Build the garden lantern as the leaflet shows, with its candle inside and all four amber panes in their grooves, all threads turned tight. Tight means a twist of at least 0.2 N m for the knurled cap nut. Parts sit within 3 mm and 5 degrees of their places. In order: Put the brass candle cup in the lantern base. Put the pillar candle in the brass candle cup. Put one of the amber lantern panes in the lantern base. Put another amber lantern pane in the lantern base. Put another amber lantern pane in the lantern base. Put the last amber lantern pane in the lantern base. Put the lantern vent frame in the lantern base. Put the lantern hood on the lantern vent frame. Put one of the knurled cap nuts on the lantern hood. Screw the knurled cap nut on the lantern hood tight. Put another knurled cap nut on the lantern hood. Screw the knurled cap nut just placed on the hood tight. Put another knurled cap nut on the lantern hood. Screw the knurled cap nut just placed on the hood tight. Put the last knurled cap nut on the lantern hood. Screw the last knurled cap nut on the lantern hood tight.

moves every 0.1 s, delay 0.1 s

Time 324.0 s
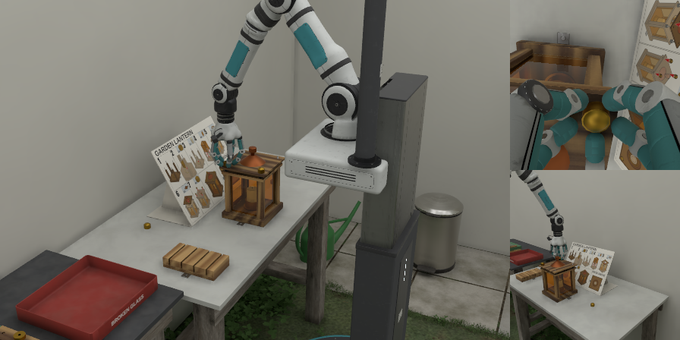C524 R473706747500600500464500593030t500477647i523493647m514519647r486519647l477493647e521560714

R501500500500447501500
R501499500500447500500
R501499500500459500500
R501499500500480500500
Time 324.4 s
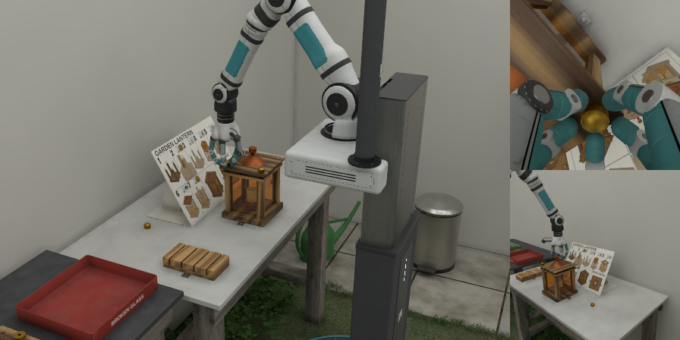C524 R473706747500600499409500542030t500477647i523493647m514519647r486519647l477493647e521560714

hold
hold
R502499500500501500500t500502500i498500500m499499500r501499500l502501500
R502499500500502500500t500505500i495501500m497496500r503496500l506502500
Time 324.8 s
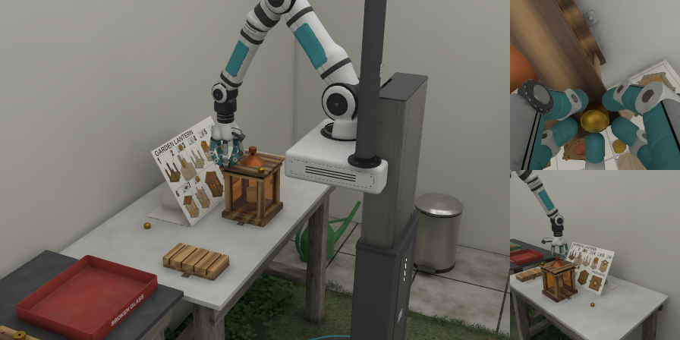C524 R472706747500600499406500533030t500477647i523493647m514519647r486519647l477493647e521560714

Rt500505500i492502500r503495500
R501500500500502500500t500505500i495502500m497496500r503496500l506502500
Rt500505500i495502500m499500500r503496500l506502500
R501499500500502500500t500501499i497501499m498498499r501498499l503501499
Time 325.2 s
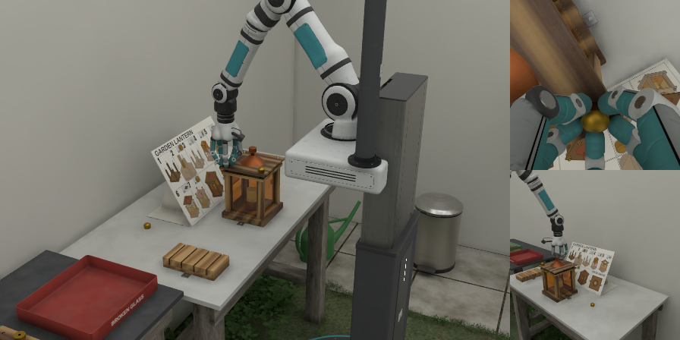C524 R473706747500600499407500536022t500482647i518494647m512516647r489515647l482494648e521560714

Rt500508495i487504492m492489493r508489493l513504492
R501500500500501500500t500516490i476508484m485480485r514481485l523507484
R501500500500502501500t500521487i471510478m482475479r517476479l529510478
R501499500500503501500t500519488i472509479m482477480
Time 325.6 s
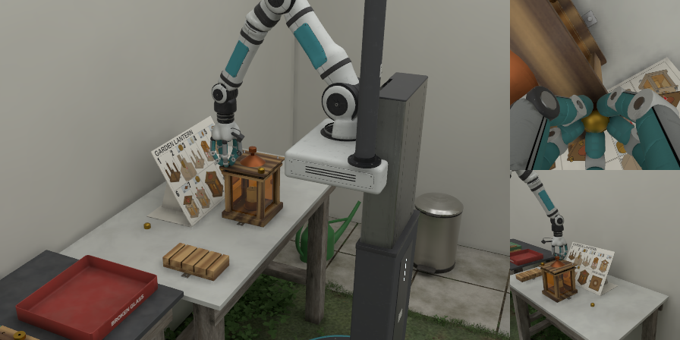C524 R473707747500600499407500537018t500484646i516495646m511514646r490514646l484494647e521560714

R501498500500509500500t500519488i472509480l527510480
R501498500500514500500
R501498500500513500500
R501498500500509500500
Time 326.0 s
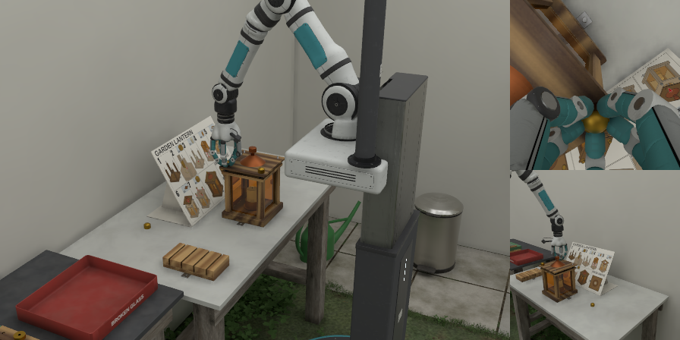C524 R473707747500600499414500551018t500484646i516495646m511514646r490514646l485494646e521560714

R501498500500507500500
R501498500500506500500
R501498500500506500500
R501498500500506500500
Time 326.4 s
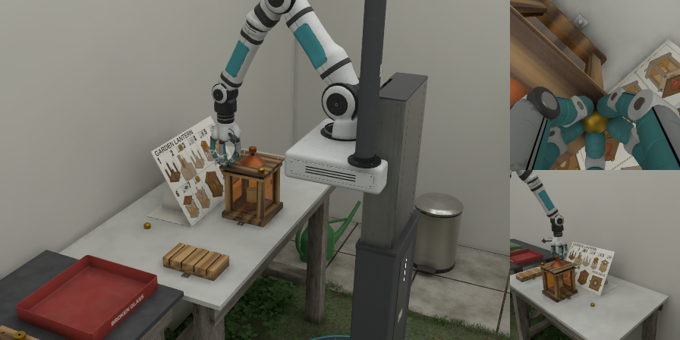C524 R473707747500600499419500559018t500484646i516495646m511514646r490514646l485494646e521560714

R501498500500506500500
R501498500500506500500i472508480m481479481l526511480
R501498500500507500500
R501498500500507500500
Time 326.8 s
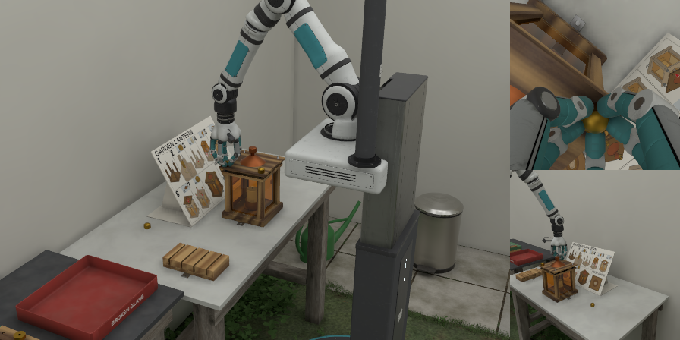C524 R473707747500600499425501566018t500484646i516495646m511514646r490514646l484495646e521560714

R501498500500506501500
R501498500500506501500
R501498500500506500500
R501498500500506500500
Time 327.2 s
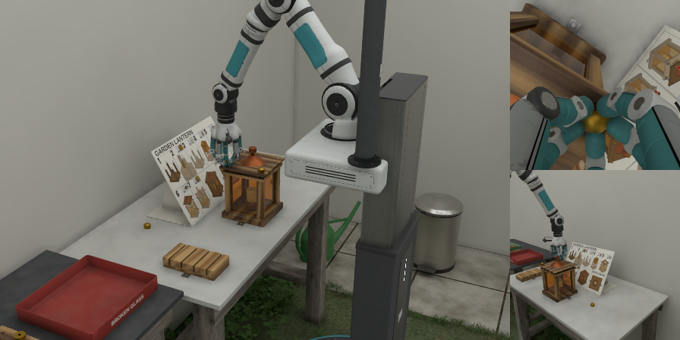C524 R473707747500600499432500573018t500484646i516495646m511514646r490514646l484495646e521560714

R501498500500507500500
R501498501500507500500
R501498501500506500500
R501498500501507500500
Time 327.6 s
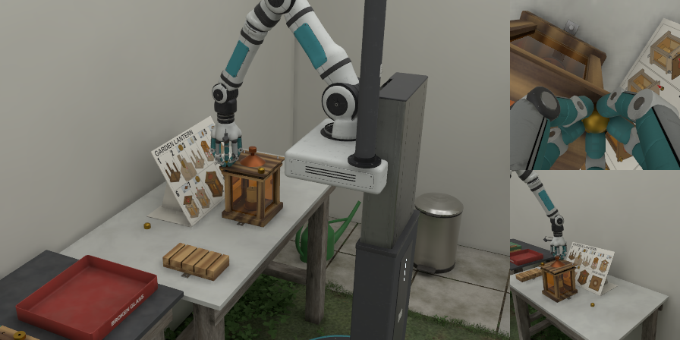C524 R473707747500600499439500579018t500484646i516495646m511514646r491514646l484495646e521560714

R501498500501512500500
R501498500500516500500m480480481l526511480
R501498501500518500500
R501498501500519500500
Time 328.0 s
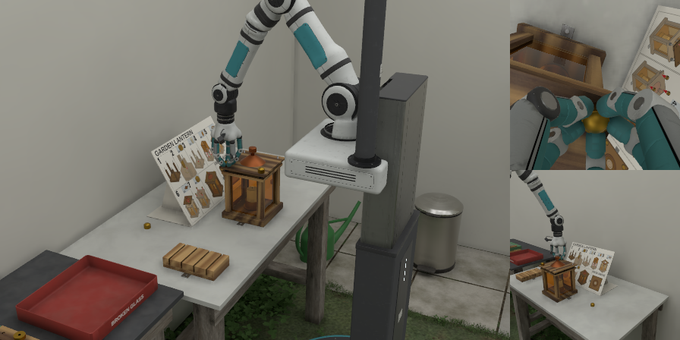C524 R473707747500600500455500589018t500484646i516495646m511514646r491514646l484495646e521560714

R501498501500519500500
R501498501500518500500
R501498501500514501500
R501498501500509501500
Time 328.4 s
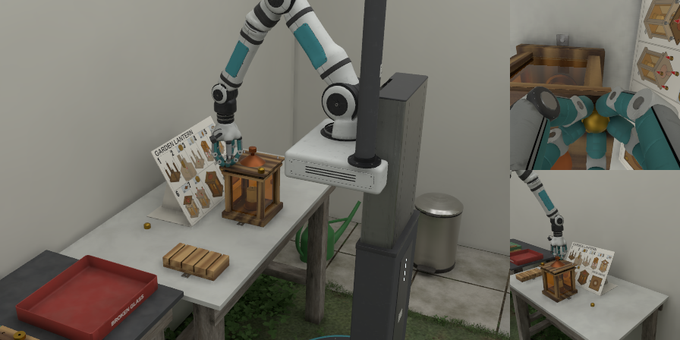C524 R473707747500600500480500598018t500484646i515494646m512514646r491514646l484496646e521560714

R501498501500507500500i473510480m478480481r514475481l527509481
R501498501500507500500
R501498501500507500500
R501498501500506500500
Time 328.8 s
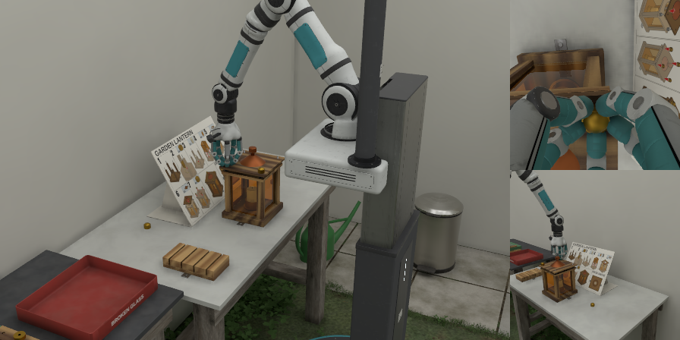C524 R473707747500600500491500600018t500484646i515494646m512514646r491514646l484496646e521560714

R501498501500506500500
R501498501500506500500
R501498501500507500500
R501498501500507500500t501519488i473511480r513475481l527508481
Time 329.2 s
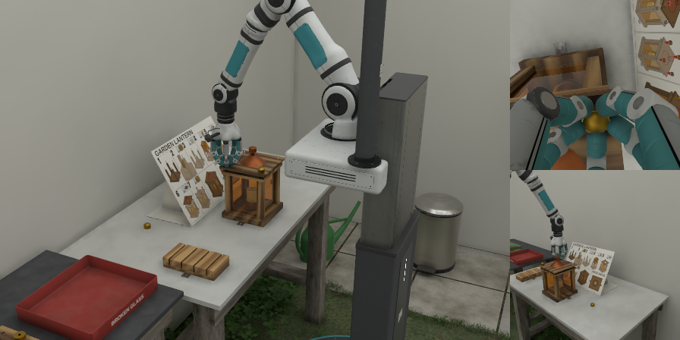C524 R473707747500600499500501600018t500484646i515494646m512514646r491514646l484496646e521560714

R501498501500507500500
R501498501500507500500
R501498501500511500500
R501498501500516500500t501519488i473512480m477481480r512474481l527507481
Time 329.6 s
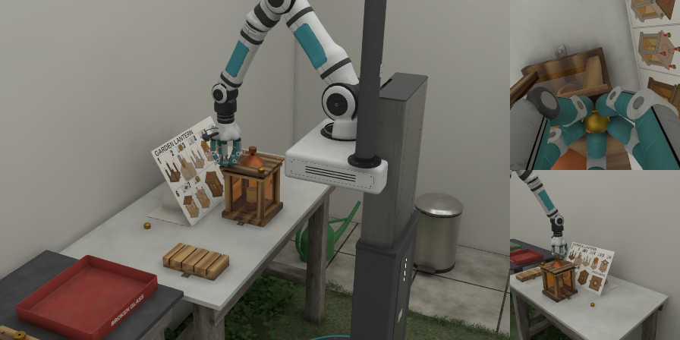C524 R473707747500600499511501599018t500484646i515494646m512514646r491514646l484496646e521560714

R501498501500514500500
R501498501500509500500
R501498501501507500500
R501499500500499500500t501519488i474514480m484478482l527506481
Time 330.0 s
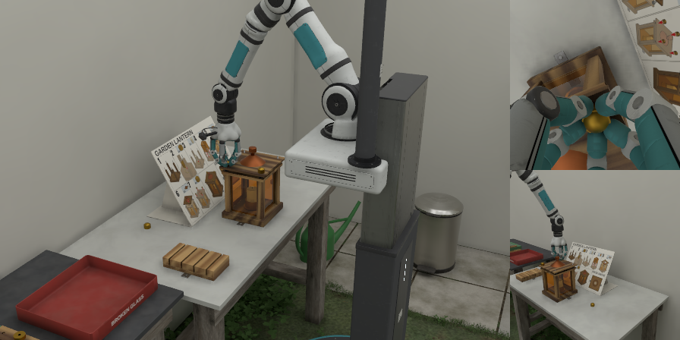C524 R473707747500600499527501596018t500484646i515493646m507516645r492515646l485496646e521560714

hold
Rt501519488m486477482r511473481
hold
Rt501519488m487476482r510473481
Rt501515491i478510485m489480487r511479485l522505486
Rt500506497i491505495m495492496r503491495l509502495
R501498500t500499500i500501500m499500500r500501500l499500500
Ri501500500m500501500
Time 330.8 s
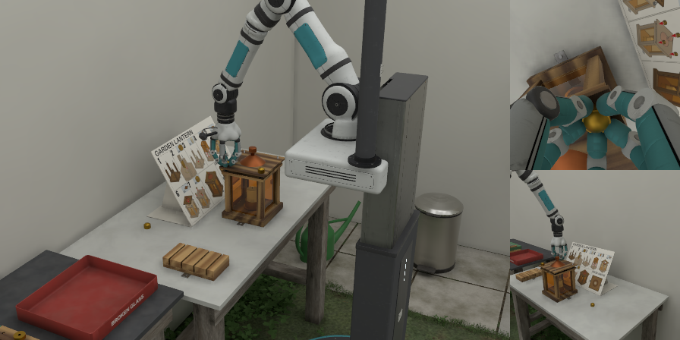C524 R473707747500600499525501597019t500483646i517494647m507516646r492515646l484496646e521560714

Rr499500500
Rt500500499m500500499r499500499l500500499
Rt500498499i502500499m501502499r498501499l498499499
Rt500493499i507498499m505505499r495504499l493497499
Rt500491500i508498499m507505500r494505500l492496500
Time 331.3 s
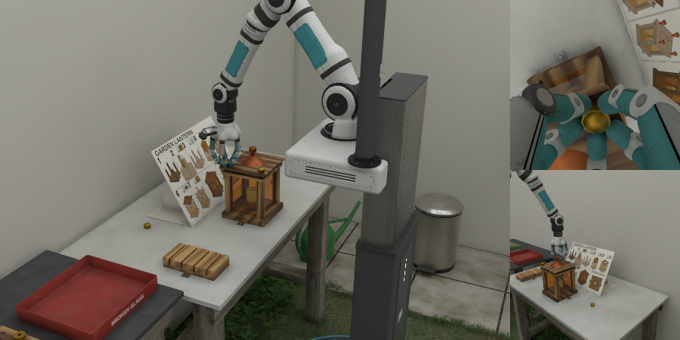C524 R473706747500600499525501597024t500480646i518493646m508519646r490517646l482495646e521560714

Rt500494501i506499501m506503501r496504501l494497501
Rt500500501i500501501m503499501r499500501l500500501
R502499500500501500500t500506501i494502501m499495501r503496501l506502501
Rt500509500i490503500m496492500r505492500l509503500
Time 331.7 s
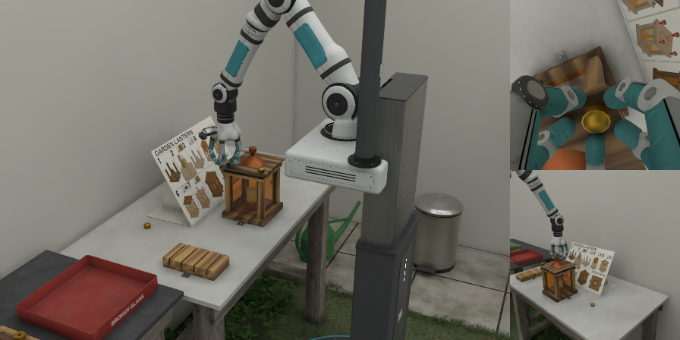C524 R473706747500600499526501597035t500474646i524492647m515522646r485521646l476492647e521560714

R501499501500502500500t500511500i489503500m494490500r507491500l511503500
Rt500505500i494502500m497495500r503495500l506502500
R501499500500501500500t500501499i497501498m499499499r501499499l502501499
R501500500500502500500t500508495i488505492m494491493r507490493l511504493
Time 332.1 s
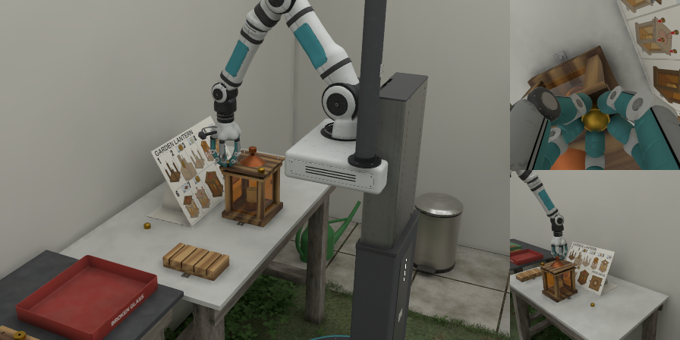C524 R473706747500600499528501596021t500482648i517494648m511516648r489515648l483494648e521560714

Rt500516491i478508485m487482486r513482486l521507486
R501499500500502501500t500521487i471510478m483476480r517476479l528509479
Ri472510479
R501498501500502500500r516476480
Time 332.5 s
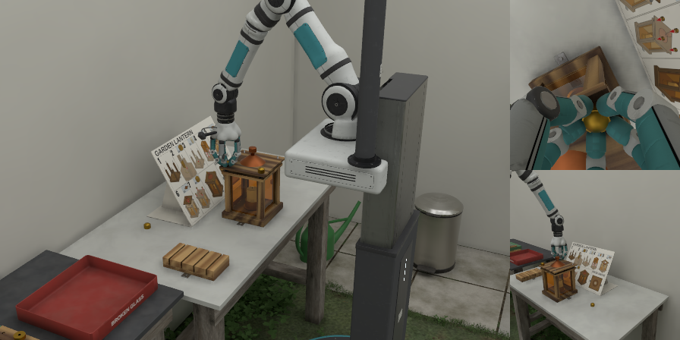C524 R473707747500600499531501595018t500483646i516494646m510515646r491514646l485495646e521560714

R501498501500508500500r515476481l526508481
R501498501500514500500
R501498501500517500500
R501498501500518500500i473513480m483478482r513475481l526506482
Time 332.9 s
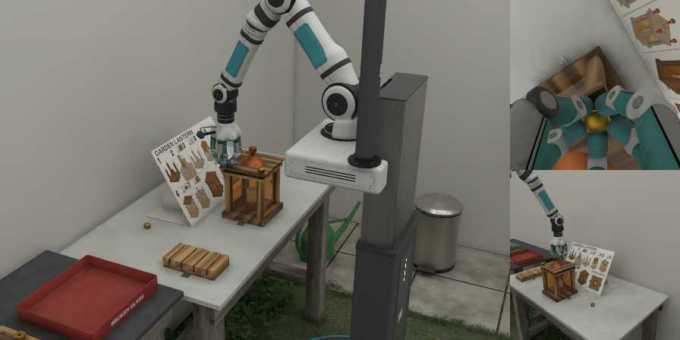C524 R473707747500600499544501590018t500483646i515492646m511513646r492515646l485497646e521560714

R501498501500518500500m482479482r512474481l527504481
R501498500500518500500i475516480m481481482r510473481l528502481
R501498500500518500500
R501498501500517500500i476519481m479483483r509472481l529499481
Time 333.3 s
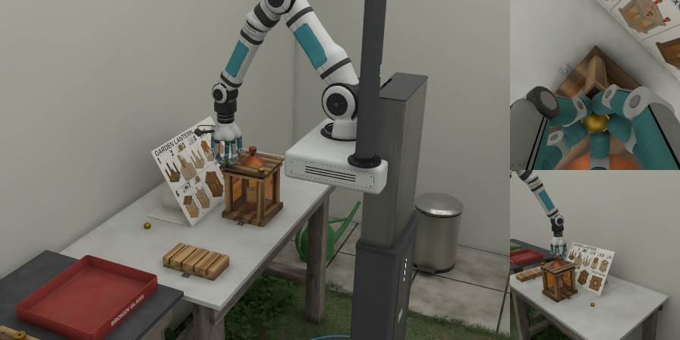C524 R473707747500600499566501575018t500484646i513490646m513511645r494516646l484499646e521560714

R501498501500514500500i477520481r508471481l529497482
R501498501500510500500i478522481m477485483l529494482
R501498501501507500500i478523480m475485482l529493481
R501498501501506500500i478524480m475486482l529492481
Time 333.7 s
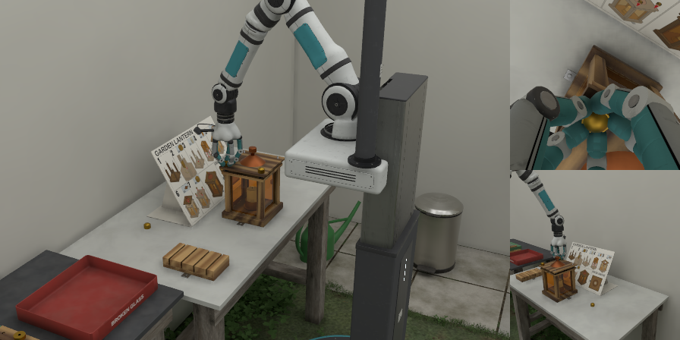C524 R473707747500600499578501563017t500484646i513489646m514510645r492514646l485500645e521560714

R501498501500506500500i478525480m474486482l530491481
R501498501500507500500m474487482l530490481
R501498501500507500500i479526480l530489481
R501498501500507501500i479527480m473487482l530488481
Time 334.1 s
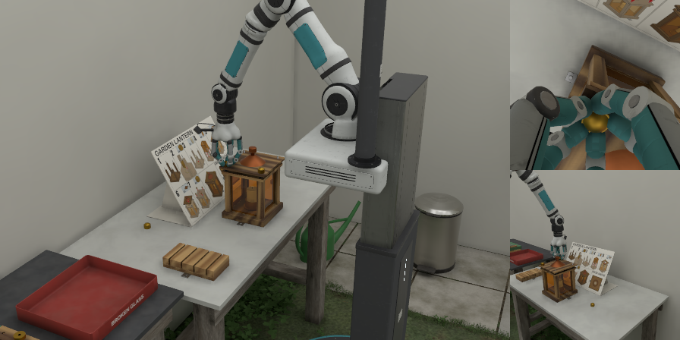C524 R473707747500600499583500556017t500484646i513490646m514511645r491513646l485499645e520560714

R501498501500507501500
R501499500500498500500i479527479m473487482r511474481l531488480
hold
Rm472487482
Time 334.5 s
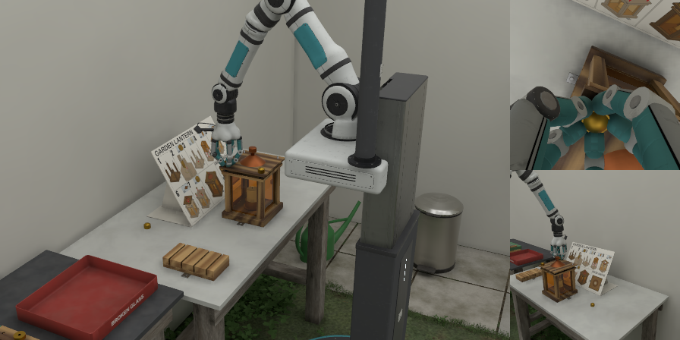C524 R472707747500600499583500555017t500484645i514491646m512512645r490513646l484496646e521560714

hold
hold
Rt500511494i484514489m486490491r508486491l519499490
R502498500t500501499i498501499m500498499r502499499l502500499
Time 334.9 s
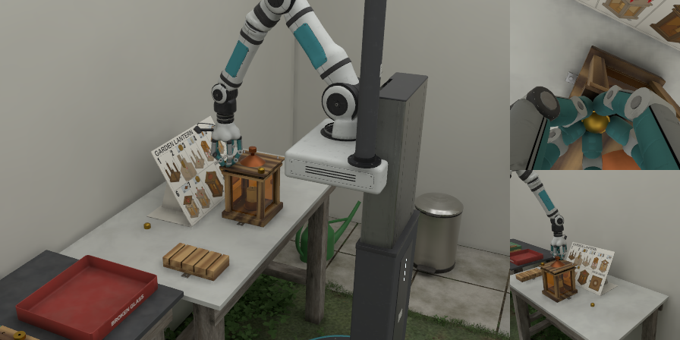C524 R472707747500600499583500556017t500484645i514492646m510514646r488512646l484495646e521560714

Rt500499500i500499500m502499500r501501500l499500500
Ri501500500r500501500
Rt500500499m500500499
Rt500500499i501501499m500500499r500500499l500499499
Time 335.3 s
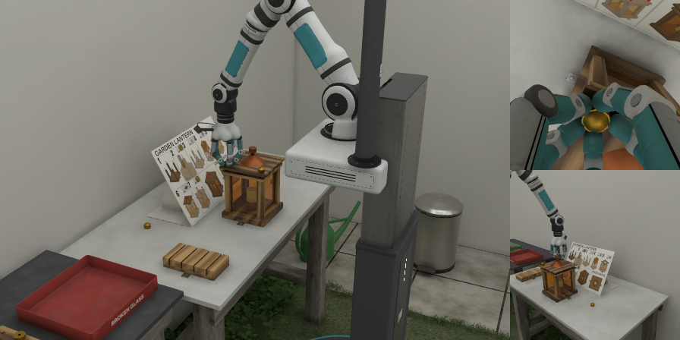C524 R473706747500600499584500555021t500482646i516489647m513515647r488514646l482496646e521560714

Rt500496499i504500499m502503499r498503499l496498499
Rt500491500i510501499m504507499r496507499l492496499
Ri511501500m504508501r496507501l492496501
Rt500495501i507502501m502505501r498505501l495497501
R501493500t500498501i504501501m501503501r498504501l497498501
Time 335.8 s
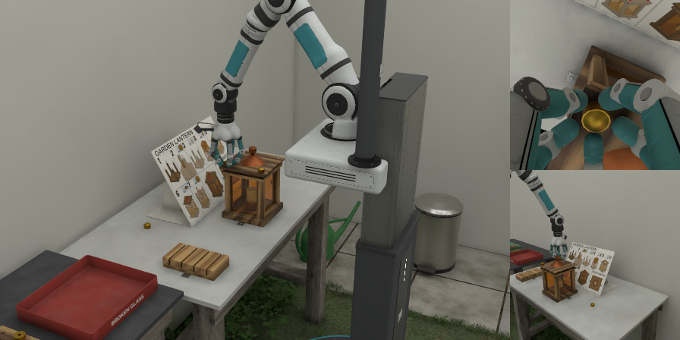C524 R473706747500600499584500555034t500474646i523490646m516520645r485519645l477493646e521560714

R501479500t500495501i504499501m502504501r497505501l495498501
R495468499500493500500t500494500i505499500m503505500r496506500l494498500
R483464495500479500500t500495500
R471470492500465500500
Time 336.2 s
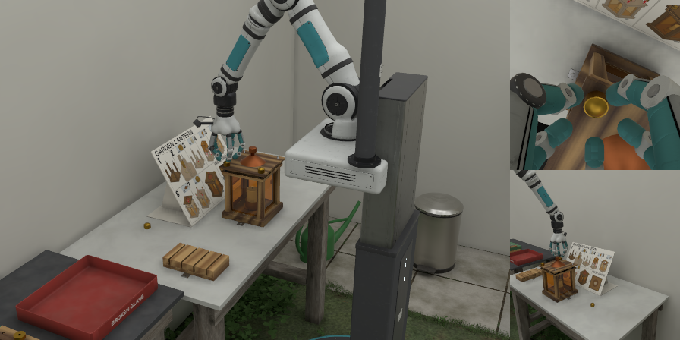C524 R472699747500600499582500558045t500469647i529490647m518524647r482524647l471491647e525557711

R463482491500456500500
R460492490500451500500
R459494489500450500500
R459494488500450500500
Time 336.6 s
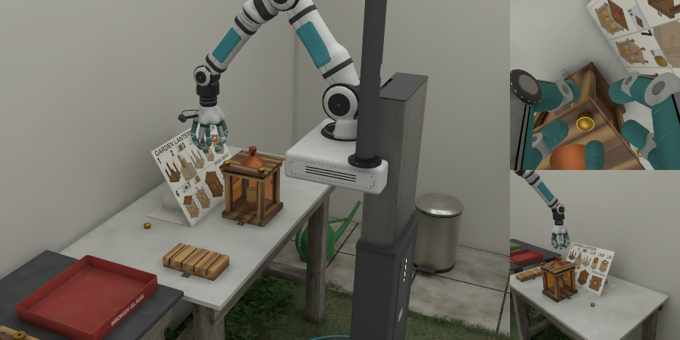C524 R457690743501600500533500594050t500467646i531490647m519527646r480527646l469490646e521557707

R460493489499450501500
R460494489499450501500
R459494489500450501500
R459494489500450500500
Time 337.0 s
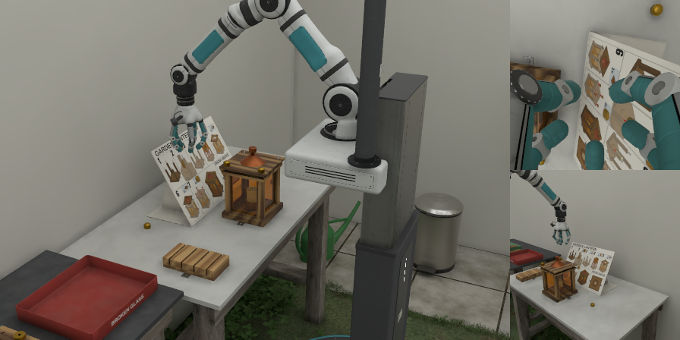C524 R438688738501600500459500591050t500467646i531490647m519527646r480527646l469490646e512563706

R460493490500450500500
R460494490499450501500
R459494489499449501500
R460498489500450501500
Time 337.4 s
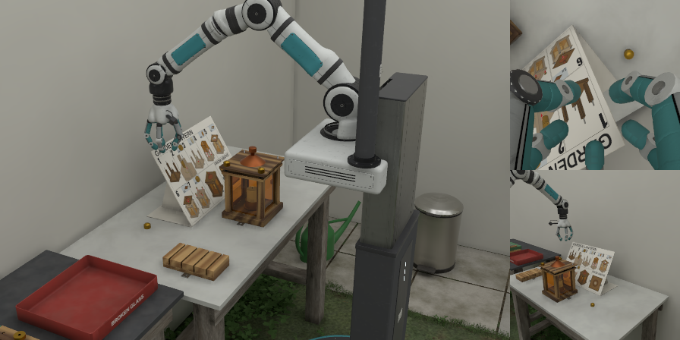C524 R420685733501600500408501539050t500467646i531490647m519527646r480527646l469490646e503571705

R461508489500451501500
R469524492500461500500
R484543496500479500500
R496555500500493501500
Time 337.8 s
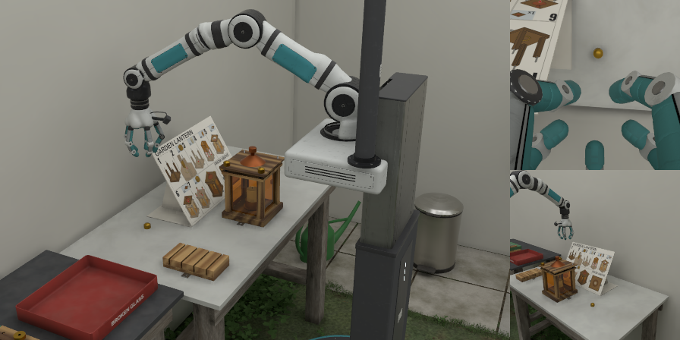C524 R403690728501600500404501471050t500467646i531490647m519527646r480527646l469490646e492584703

R501558501
R503558501500500501500
R503558500
R502557500
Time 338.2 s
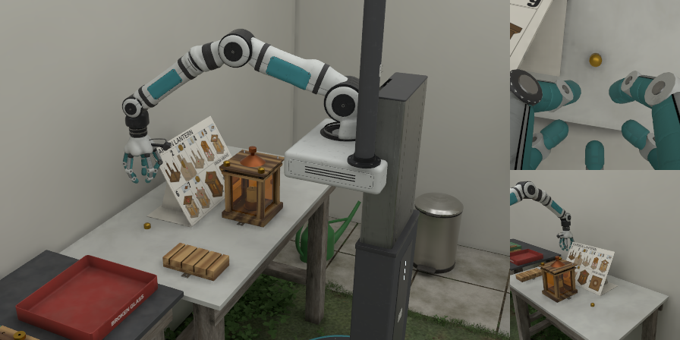C524 R402715728501600500407501464050t500467646i531490647m519527646r480527646l469490646e485599705

R502556500
R502550501
R502539501
R501524501
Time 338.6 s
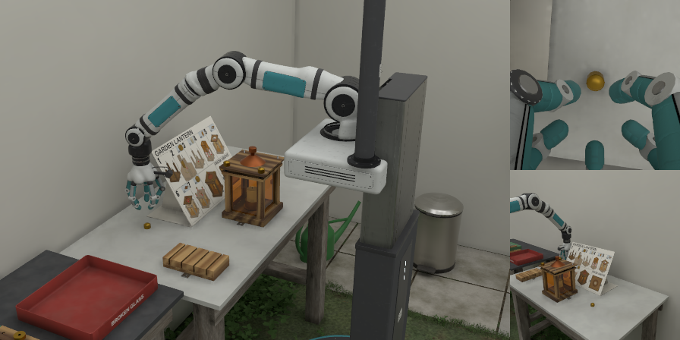C524 R402739728501600500406501465050t500467646i531490647m519527646r480527646l469490646e481616706

R501510500
hold
hold
hold
